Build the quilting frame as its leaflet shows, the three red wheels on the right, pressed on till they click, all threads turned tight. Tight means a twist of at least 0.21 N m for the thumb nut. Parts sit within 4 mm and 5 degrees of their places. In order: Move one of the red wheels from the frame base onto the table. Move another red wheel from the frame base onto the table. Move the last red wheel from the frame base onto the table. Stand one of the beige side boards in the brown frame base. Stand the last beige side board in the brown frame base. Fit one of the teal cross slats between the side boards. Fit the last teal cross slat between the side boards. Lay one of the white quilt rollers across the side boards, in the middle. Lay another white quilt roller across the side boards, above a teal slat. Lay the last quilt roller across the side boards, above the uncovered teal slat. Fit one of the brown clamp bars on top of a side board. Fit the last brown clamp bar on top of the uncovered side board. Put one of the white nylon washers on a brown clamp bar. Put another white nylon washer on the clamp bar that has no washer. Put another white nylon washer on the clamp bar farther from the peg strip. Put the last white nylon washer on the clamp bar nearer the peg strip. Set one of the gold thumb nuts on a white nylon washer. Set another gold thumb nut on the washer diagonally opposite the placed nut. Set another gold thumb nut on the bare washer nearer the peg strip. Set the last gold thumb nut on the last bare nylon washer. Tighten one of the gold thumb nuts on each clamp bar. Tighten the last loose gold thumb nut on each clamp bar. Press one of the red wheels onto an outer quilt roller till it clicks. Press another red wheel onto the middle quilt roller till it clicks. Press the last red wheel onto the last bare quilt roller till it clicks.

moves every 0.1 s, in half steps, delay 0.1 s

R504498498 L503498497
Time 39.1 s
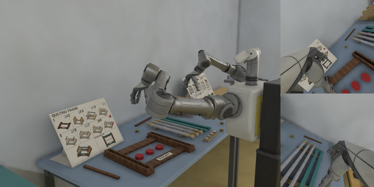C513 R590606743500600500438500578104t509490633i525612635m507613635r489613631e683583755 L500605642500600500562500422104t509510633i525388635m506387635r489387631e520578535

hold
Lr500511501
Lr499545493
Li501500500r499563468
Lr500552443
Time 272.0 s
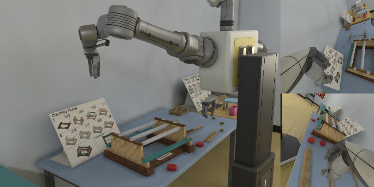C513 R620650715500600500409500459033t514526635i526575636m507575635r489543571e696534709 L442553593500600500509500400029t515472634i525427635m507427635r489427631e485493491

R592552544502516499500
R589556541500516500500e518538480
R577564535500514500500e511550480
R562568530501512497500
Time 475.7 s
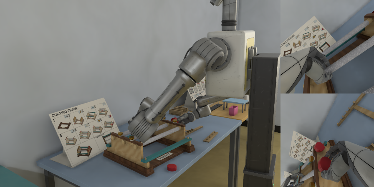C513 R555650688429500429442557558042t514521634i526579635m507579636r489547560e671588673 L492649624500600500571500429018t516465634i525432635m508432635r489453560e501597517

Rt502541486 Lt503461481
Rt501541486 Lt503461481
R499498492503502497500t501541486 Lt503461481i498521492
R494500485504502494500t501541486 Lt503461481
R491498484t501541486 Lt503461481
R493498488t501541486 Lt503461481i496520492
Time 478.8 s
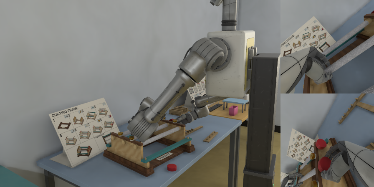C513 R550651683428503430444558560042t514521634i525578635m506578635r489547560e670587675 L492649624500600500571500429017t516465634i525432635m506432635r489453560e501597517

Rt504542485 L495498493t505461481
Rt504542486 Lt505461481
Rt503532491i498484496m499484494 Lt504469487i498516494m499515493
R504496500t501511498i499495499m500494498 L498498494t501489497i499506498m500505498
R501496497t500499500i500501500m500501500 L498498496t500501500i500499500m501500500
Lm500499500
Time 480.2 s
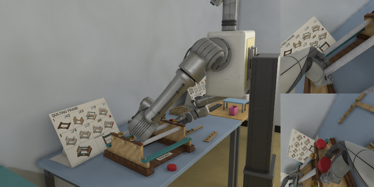C513 R550650683428503430444558560063t512511634i526590635m507591635r489545566e670587675 L492649624500600500571500429038t514476634i526422635m507422635r489456567e501597517

R528496525t500501500r500498504 Li500501500r500500503
R539488542503498501500r500499503
R545478551506492500500
R542460550514484496500e509460533
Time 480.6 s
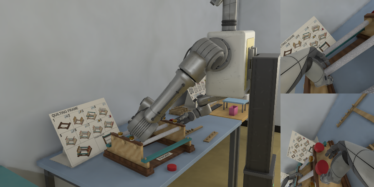C513 R557649689429504430444557560062t512512634i526590635m507590635r489544571e672586674 L492648624500600500571500429036t514476634i526423635m507423635r489456571e501597517

R532442541520476496500e508444546
R528430525523470497500e509436548
R525424507524468496500
R524426484525470498500
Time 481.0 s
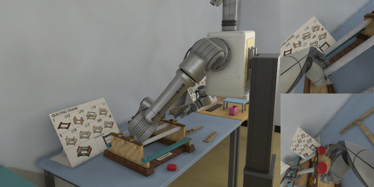C513 R564638697443517420435550557062t512512634i526590635m507590635r489544571e675575682 L492649624500600500571500429036t514476634i526423635m507423635r489456571e501597517

R521432463523470499500
R518446445523470499500
R515458433524468501500
R507472423524468501500
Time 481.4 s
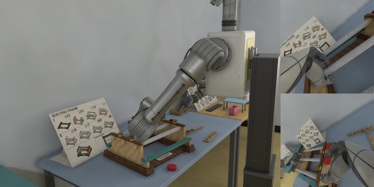C513 R569626689461533414424541550062t512512634i526590635m507590635r489544571e680560688 L492648624500600500571500429036t514476634i526423635m507423635r489456571e500597517

R504482420524470501500
R499492418523470503500e485470521
R496498417523470503500e481478521
R494504418525470503500e476486521
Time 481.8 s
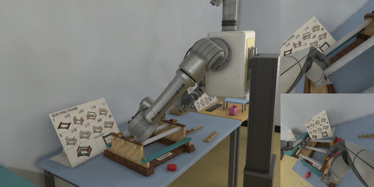C513 R570624672480548414413532538062t512512634i526590635m507590635r489544571e680552692 L492648624500600500571500429036t514476634i526423635m507423635r489456571e500597517

R492508419525470503500
R490514420524470505500
R486516419524470505500
R484518420524470505500
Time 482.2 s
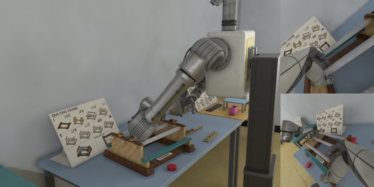C513 R569627658495560420407525525062t512512634i526590635m507590635r489544571e675551695 L492649624500600500571500429036t514476634i526423635m507423635r489456571e501597517

R482520421525472507500
R480524422524472510500
R479526422524470510500
R477528425524470510500
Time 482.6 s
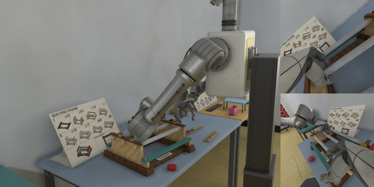C513 R566633641508574434402517506062t512512634i526590635m507590635r489544571e670565692 L492648624500600500571500429036t514476634i526423635m507423635r489456571e501597517

R475530428524470510500
R475532428524470510500
R475532428524470510500
R473534429522470512500
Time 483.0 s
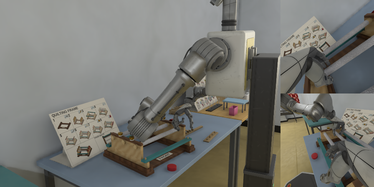C513 R561640627516585450401511487062t512512634i526590635m507590635r489544571e661582686 L492649624500600500571500429036t514476634i526423635m507423635r489456571e501597517

R472534432521470513500 L501494497
R470538432521470513500 L501480497
R469538435521470513500 L501462497
R467538436521472515500 L507448491
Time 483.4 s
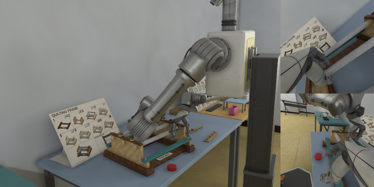C513 R555647615517592465405506469062t512512634i526590635m507590635r489544571e650595679 L492647624500600500571500429036t514476634i526423635m507423635r489456571e500596517

R468540438521472515500 L518444480e485486489
R468542438520470516500 L539460458e495496472
R467542440520470516500 L555478440e510508457
R464542446518470516500 L561476438e515512457
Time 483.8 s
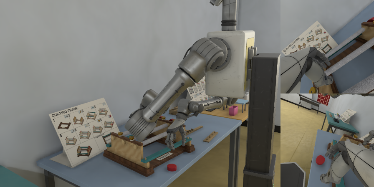C513 R547658601512598485415502448062t512512634i526590635m507590635r489544571e637604671 L497637618500600501571501429036t514476634i526423635m507423635r489456571e498595514

R465544447518472516500 L557468444e510508468
R466542456516474517500 L543486458
R473540466512480514500 L528514473
R483538481506488508500 L516536487
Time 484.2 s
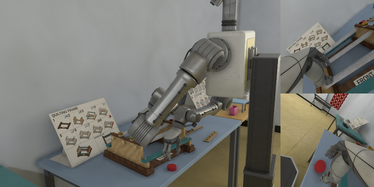C513 R539667592502600498427501432062t512512634i526590635m507590635r489544571e626610664 L507633608500600501571501429036t514476634i526423635m507423635r489456571e501597506

R497534493 L508540494
R502520499 L504528498
hold
hold
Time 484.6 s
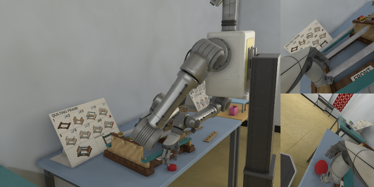C513 R538673590500600500429500429062t512512634i526590635m507590635r489544571e623611661 L508640607500600500571500429036t514476634i526423635m507423635r489456571e505599504

hold
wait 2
R503500501
L503498501
hold
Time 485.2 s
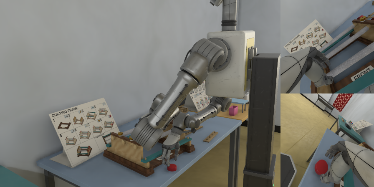C513 R538673590500600500429500430062t512512634i526590635m507590635r489544571e624611661 L508640607500600500571500429036t514476634i526423635m507423635r489456571e505599503

hold
hold
R502512499 L502516499
R502528499 L502532499
R502536499 L504540498e507504495
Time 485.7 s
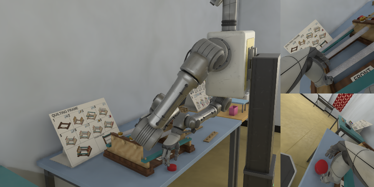C513 R538673590500600500429500430062t512512634i526590635m507590635r489544571e624611661 L508640607500600500571500429036t514476634i526423635m507423635r489456571e505600504

R499532498 L503536497
R500520500 L501522497
R502506499 L502508499
hold
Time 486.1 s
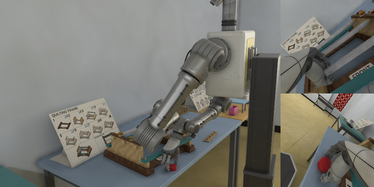C513 R538680591500600500429500430062t512512634i526590635m507590635r489544571e623612659 L509648607500600500571500429036t514476634i526423635m507423635r489456571e507601503

hold
R502498499502500499500t500502500i500498500m500499500 Lt500498500i500501500m500502500
Rt501505500i500495500m500495500 Lt501495500i500505500m500505500
Rt501505500 Lm500505500
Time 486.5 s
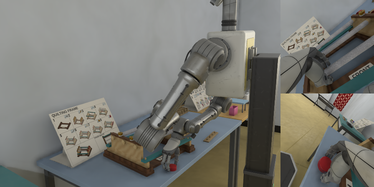C513 R538680591500600500429500430060t512513634i526589635m507589635r489544571e624612659 L509649607500600500571500429034t514475634i526424635m507424635r489456571e507601503

Rt501505500i500495500m500495500 Lt501496500i500505500m500505500
Rt501504500i500495500m500495500 Lt501496500i500505500m500505500
Ri500495500m500495500 Lt501496500i500505500m500505500
Rt500503500i500495500m500495500 Lt501496500i500505500m500502500
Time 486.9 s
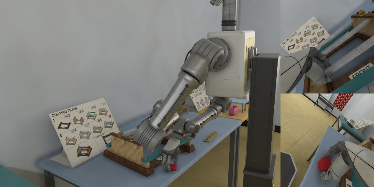C513 R538680591500600500429501430048t513519634i526582636m507582635r489544571e623612659 L509649607500600500571500429023t515469634i526430635m507431636r489456571e507601503

Rt500499500i499500500m500495500 Lt500494498i499503499m500504498
Rt500507499i499496499m500497499 Lt502479493i498510496m500511495r500500498
Rt502524495i499489498m500491497r500500497 Lt504465485i497518493m499518492r500500497
Rt504539488i498481495m500485494 Lt505461482i497520492m499520490r500500497
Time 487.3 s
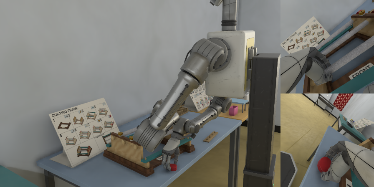C513 R538680591500600500429501430045t513519634i525580635m507579635r489544571e623612659 L509649607500600500571500429019t516467634i525432635m507432635r489456570e507601503

Rt504541487i498479495m499482494r500500497 Lt504462482i497520492r500500497
R502496499t504541486i497477494m499480493r500500497 Lt504462482r500500497
R502480499t504540486r500500497 Lt504462482r500500497
R503462501t504540486r500500497 Lt504462482m497520490r500499497
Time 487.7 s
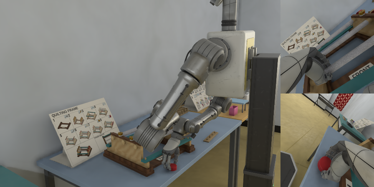C513 R538680591501600500429501430041t514522633i526579635m506578634r489544567e623612659 L509649607500600500571500429018t516466633i525432635m508432635r489456566e507601503

R509450507t504540486r500501497 Lt504462482r500499497
R520444516t504540486r500501497 Lt504462482r500499497
R533444527497506497500t504540486r500501497 Lt504462482
R544446538492512492500t504540486r500501497 Lt504462482r500499498
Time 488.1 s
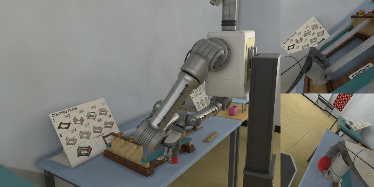C513 R540671592500600500429500430041t514522634i525579635m506578634r489545563e625610663 L509649607500600500570500429018t516466634i525432635m505432635r489455562e507601503

R545456540486520488500t504540486 Lt504462482
R540462540482526484500t504540486r500501499 Lt504462482r500498499
R537468537482528482500t503540486 Lt504462482
R535468537482530482500t503540486 Lt503462482
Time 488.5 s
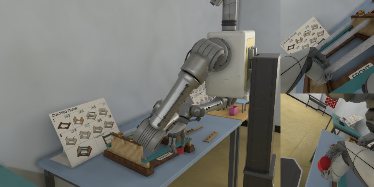C513 R549660601509599489419501442041t514522634i525579635m506578634r489546560e636605670 L509649607500600500570500429018t516466634i525432635m505432635r489453560e507601503

R536468539480530484500t503540486 Lt503462482
R538470540480528484500t503540486m500482494 Lt503462482
R538472540481528486500t503540486 Lt503462482
R537472541481528486500t503540486i498477494 Lt503463482
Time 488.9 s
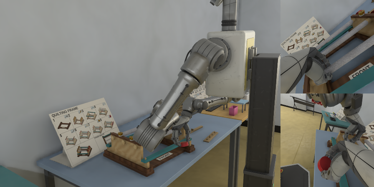C513 R557654609516595473409504460041t514522634i525579635m506578635r489546560e647599674 L509649607500600500570500429018t516466634i525432635m505432635r489453560e507601503

R537472541479530487500t503540486 Lt503462482
R537472541478530488500t503540486 Lt502463482
R539474542478528488500t503540486 Lt502463482
R538474545478528488500t503540486 Lt502463482
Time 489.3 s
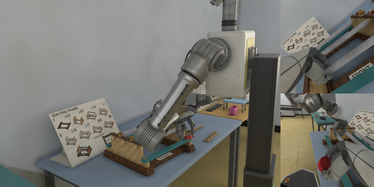C513 R564648617516588455402508479041t514522634i526579635m507578635r489546560e660591679 L509649607500600500570500429018t516466633i525432635m505432635r489453560e507601503

R538476545478528490500t503540486 Lt502463482
R536478546478530490500t503540486 Lt502463482
R536478546478530490500t503540486 Lt501463482
R536478546476528490500t503540486 Lt501463482
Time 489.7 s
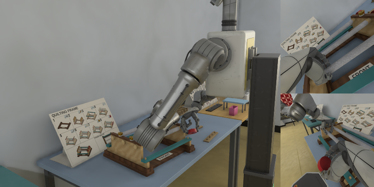C513 R572642627512578438401514499041t514522634i526579635m507578635r489546560e671578683 L509649607500600500570500429018t516466633i525432635m505432635r489453560e507601503

R536480546477528492500t503540486 Lt501463482
R535482548475530493500t503540486 Lt501463482
R535484548475530493500t503540486 Lt501463482
R536484550475528493500t503540486e507416532 Lt501463482
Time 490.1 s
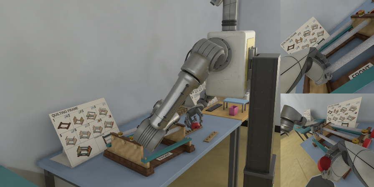C513 R579638636502565424404521516041t514522634i526579635m507578635r489546560e679562688 L509649608500600500570500429018t516466633i525432635m505432635r489453560e507601503

R532486552476528495500t503540486 Lt500463482
R530490552476528495500t503540486 Lt500463482
R529494553476530495500t503541486 Lt500463482
R526494552474528496500t503541486 Lt500463482
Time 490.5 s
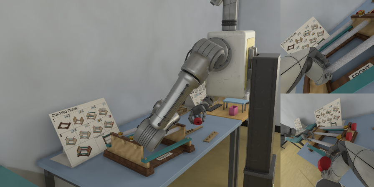C513 R585636648487551415410529531041t514522634i526579635m507578635r489546560e679546693 L509649608500600500570500429018t516466633i525432635m505433635r489453560e507601503

R524498553475528497500t503541486 Lt500463483
R520500554473528498500t503541486 Lt500463483
R512508556474530500500t503540486 Lt499463483
R508516555474530500500t503540486 Lt499463482
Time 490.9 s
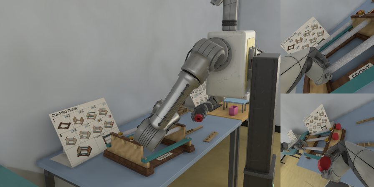C513 R588635660469536412418538544041t514522634i526579635m507578635r489546560e689550684 L509649608500600500570500429018t516466633i525432635m505433635r489453560e507601502

R499526550474528500500t503540486 Lt499463482
R491530547474528500500t503540486 Lt499463482
R482536540477530501500t503540486 Lt499463483
R476540532477530501500t503540486 Lt499463483
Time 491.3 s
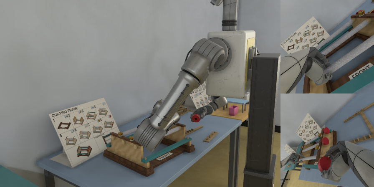C513 R587640671451519415428547552041t514522634i526579635m507578635r489546560e692561676 L509649608500600500570500429018t516466633i525432635m505433635r489453560e507601502

R471542519477528503500t503540486 Lt498463483
R465540510477528503500t503540486 Lt498463482
R464532496480526504500t503540486e484560461 Lt498463482
R463522483486520502500t503541486e488548466 Lt498463483
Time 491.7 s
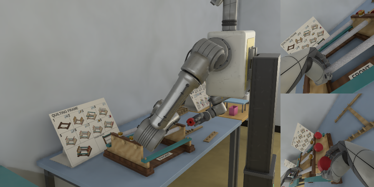C513 R579648676434504425438555557041t514522634i526579635m507578635r489546560e688575670 L509649608500600500570500429018t516466633i525432635m505433635r489453560e507601502

R465510473494510500500t503541486e489528483 Lt498463483
R470502469498504501500t503540486e489512500 Lt498463483
R483498479t503540486e493502505 Lt497463483
Rt503541486e499500503 Lt497463482
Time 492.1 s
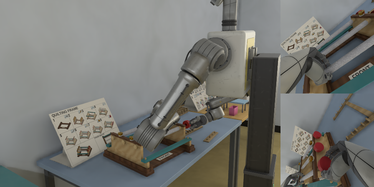C513 R572650671429499429442557558041t514522634i526579635m507578635r489546560e686582665 L509649608500600500570500429018t516466633i525433635m505433635r489453560e507601503

Rt503541486 Lt497463482i498520492
Rt503541486 Lt497463482
Rt503540486 Lt497463483
R499498498t503540486 Lt497463483
Rt503540486 Lt496463483
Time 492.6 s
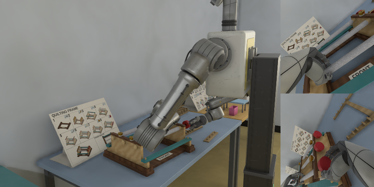C513 R572650671429500429442557558041t514522634i526579635m507578635r489546560e686582665 L509649608500600500570500429018t516466633i526433635m505433635r489453560e507601503

Rt503541486 L500498496t496463482
Rt503541486 Lt496463482
Rt503541486 Lt496463483
Rt503540486 Lt496463483
Rt503540485 Lt496463483
R500498494t503541485 Lt496463483
R497500488t503541486 Lt496463483
R496500484t502540486 Lt496463483
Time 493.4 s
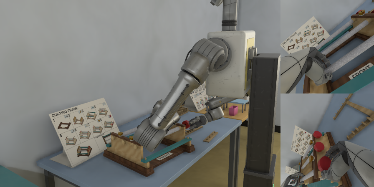C513 R572650671429500429442557558041t514522634i526579635m507578635r489546560e686582665 L509649607500600500570500429018t516466633i526433635m505433635r489453560e507601502

R494498485t502540486 Lt495463483
R490498487t502540486 Lt495463483
R488498486t502540486 Lt495463483
R490498487t502540486 Lt495463483
